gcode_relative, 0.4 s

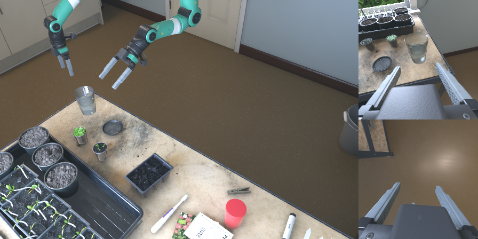R 420 -200 736, 0 0 -100, 0 -100 0, 80. L 411 209 894, 86 2 -51, 2 -100 0, 80. Base. Camera 852 1106 1637, -48 -52 -71, -74 67 0

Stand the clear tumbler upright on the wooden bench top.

M2
